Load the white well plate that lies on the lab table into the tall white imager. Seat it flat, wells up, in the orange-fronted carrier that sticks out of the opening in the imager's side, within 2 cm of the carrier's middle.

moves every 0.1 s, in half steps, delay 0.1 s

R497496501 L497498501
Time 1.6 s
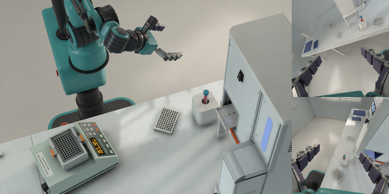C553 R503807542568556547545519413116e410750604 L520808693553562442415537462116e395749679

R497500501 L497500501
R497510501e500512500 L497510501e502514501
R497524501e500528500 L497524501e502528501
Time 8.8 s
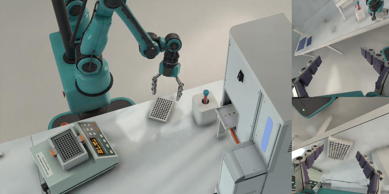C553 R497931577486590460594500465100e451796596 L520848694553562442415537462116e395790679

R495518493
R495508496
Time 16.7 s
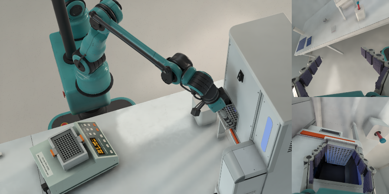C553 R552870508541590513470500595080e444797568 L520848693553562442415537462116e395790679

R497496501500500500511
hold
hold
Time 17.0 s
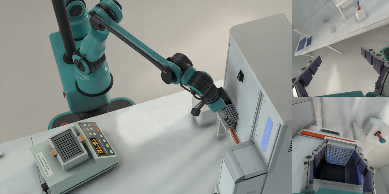C553 R552870508541590513470500595080e444797568 L520848693553562442415537462116e395790679

hold
R496496503
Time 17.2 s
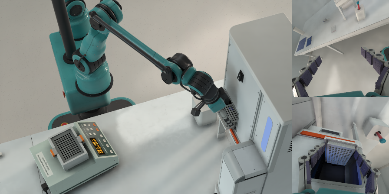C553 R552871508541590513470500595092e445797568 L520848693553562442415537462116e395790679

hold
R491488500
R483472498
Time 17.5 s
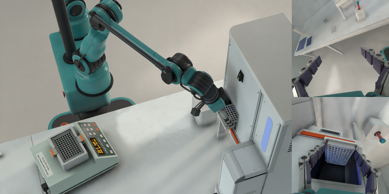C553 R552871508541590513470500595092e444797568 L520848693553562442415537462116e395790679

R466452492
R446438487
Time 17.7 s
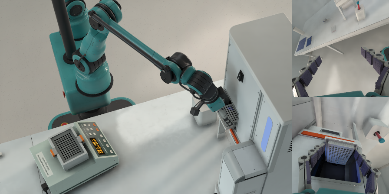C553 R551869508541590513470500595092e444797568 L521848693553562442415537462116e395790679

R427436481
R416444477
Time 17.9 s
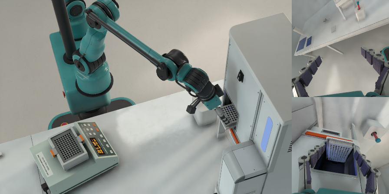C553 R546864507541590513470500595092e442796569 L521848693552562442415537462116e395790679

R415458474
R420472477
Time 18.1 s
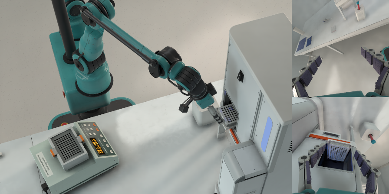C553 R540859505541590513470500595092e438794571 L520848693553562442415537462116e395790679

R430482480
R441488485
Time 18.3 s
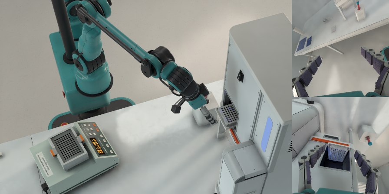C553 R533857503541590513470500595092e435793572 L520848693553562442415537462116e395790679

R457492488
hold
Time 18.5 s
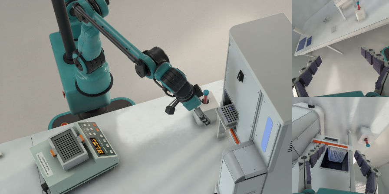C553 R529857501541590513470500595092e432793573 L520848693553562442415537462116e395790679

hold
hold
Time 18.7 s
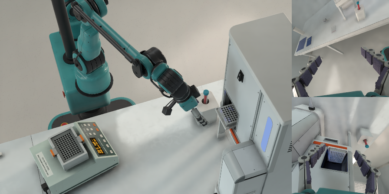C553 R527857501541590513470500595092e431792574 L520848693553562442415537462116e395790679

hold
hold
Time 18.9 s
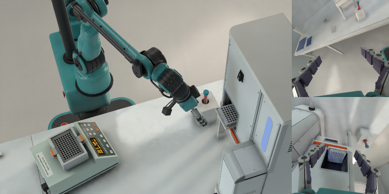C553 R527857500541590513470500595092e431792574 L521848693553562442415537462116e395790679

hold
hold
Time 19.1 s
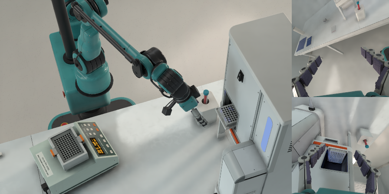C553 R527857500541590513470500595092e431792574 L520848693553562442415537462116e395790679

hold
hold
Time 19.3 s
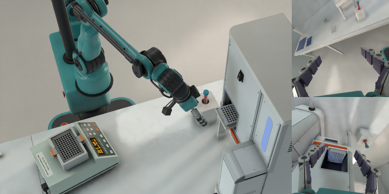C553 R527857500541590513470500595092e431792574 L520848693553562442415537462116e395790679

hold
hold
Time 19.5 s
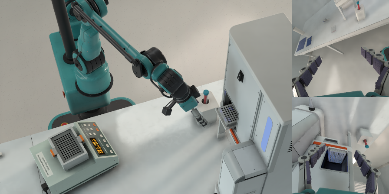C553 R527857500541590513470500595092e431792574 L520848693553562442415537462116e395790679

done
